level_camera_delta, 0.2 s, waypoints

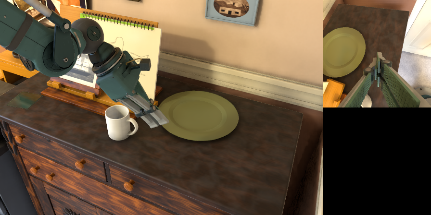R -15 546 674, 55 84 -1, -20 12 -97, 0. Camera 1638, 0 60 80, 100 0 0

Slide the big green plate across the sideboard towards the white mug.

R562527564492470483500
